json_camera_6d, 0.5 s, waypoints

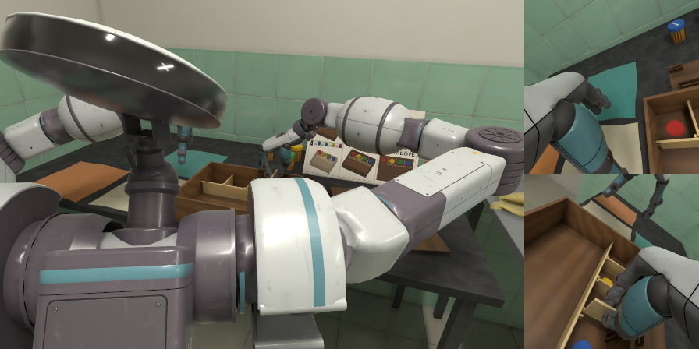R 38 4 1053, -6 89 45, -95 -19 26, 0, tips 22 47 153, 31 66 154, 7 67 154. L -254 -77 1046, -3 90 43, 9 43 -90, 119, tips 22 14 152, 30 -130 154, 6 -130 154. Base. Camera 1334, 3 -90 -43
{"right": {"position": [0.038, 0.004, 1.053], "rotation": [-0.318, 0.413, -0.854, -0.946, -0.194, 0.258], "gripper": 0.000, "thumb": [0.022, 0.047, 0.153], "index": [0.031, 0.066, 0.154], "middle": [0.007, 0.067, 0.154]}, "left": {"position": [-0.254, -0.077, 1.046], "rotation": [0.996, -0.016, 0.093, 0.091, 0.431, -0.898], "gripper": 0.119, "thumb": [0.022, 0.014, 0.152], "index": [0.030, -0.130, 0.154], "middle": [0.006, -0.130, 0.154]}, "base": [0.000, 0.000, 0.000]}

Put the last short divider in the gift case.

{"right": {"position": [0.038, 0.011, 1.057], "rotation": [-0.317, 0.413, -0.854, -0.946, -0.194, 0.258], "gripper": 0.000, "thumb": [0.026, 0.081, 0.137], "index": [0.028, 0.044, 0.144], "middle": [0.006, 0.054, 0.148]}, "left": {"position": [-0.254, -0.077, 1.046], "rotation": [0.996, -0.016, 0.093, 0.091, 0.431, -0.898], "gripper": 0.119, "thumb": [0.022, 0.014, 0.152], "index": [0.030, -0.130, 0.154], "middle": [0.006, -0.130, 0.154]}, "base": [0.000, 0.000, 0.000]}
